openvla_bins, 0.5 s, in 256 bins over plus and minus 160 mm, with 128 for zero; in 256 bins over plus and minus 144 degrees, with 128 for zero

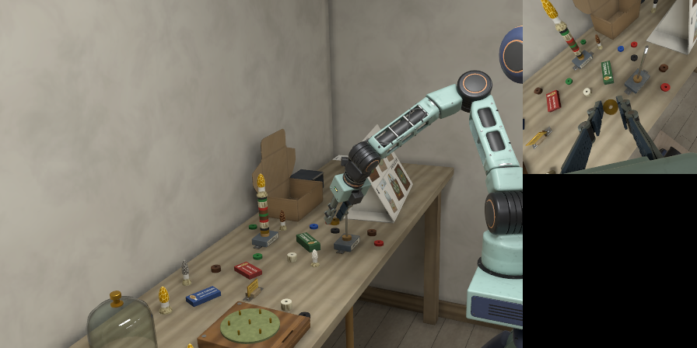R 227 129 1850, -20 62 76, 90 -20 40, 31. Base. Camera 891, -7 -95 -31

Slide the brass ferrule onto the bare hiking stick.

150 66 200 128 128 128 36 128 128 128
